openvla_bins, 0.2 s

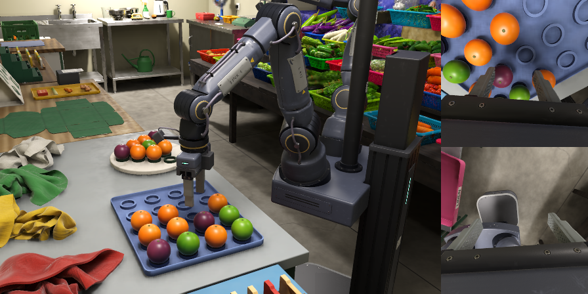R 219 -399 1701, 0 93 37, 58 -30 76, 110. L -63 116 1057, 0 93 37, 30 -35 89, 64. Base. Camera 586, 0 -93 -37

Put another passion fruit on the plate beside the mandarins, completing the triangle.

128 128 128 128 128 128 255 140 139 113 129 130 129 148 128 128 128
